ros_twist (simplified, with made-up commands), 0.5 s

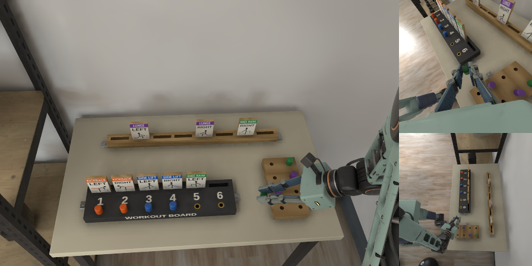R 404 39 934, 25 67 -70, 94 -35 -1, 18. Base. Camera 8 281 1757, 60 -8 -80, -8 -100 3

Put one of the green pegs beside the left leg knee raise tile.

twist: {linear: {x: 0.020, y: 0.215, z: -0.025}, angular: {x: 0.00, y: 0.00, z: 0.00}}
gripper: {position: 0.000}
cmd_vel: {linear: {x: 0.000, y: 0.000}, angular: {z: 0.000}}
